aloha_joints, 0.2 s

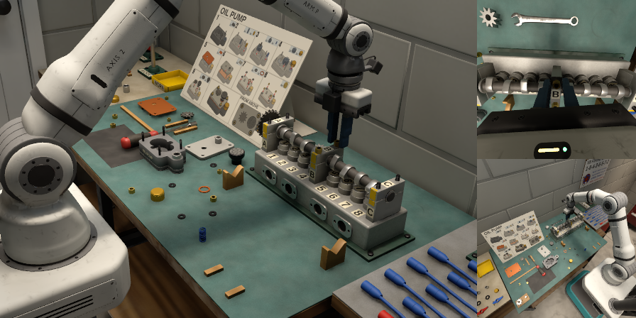R joints 7 38 85 0 57 165, 664 -68 151, 0 0 -100, 14 -99 0, 20. Torso joints 482. Base. Camera -135 -857 709, 50 72 -48, 83 -56 1
[0.114, 0.663, 1.483, 0.006, 0.994, 2.887, 0.18, 0.482, 0.000, 0.000, 0.000]

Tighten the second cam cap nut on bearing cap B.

[0.114, 0.661, 1.486, 0.006, 0.995, 2.852, 0.25, 0.483, 0.000, 0.000, 0.000]
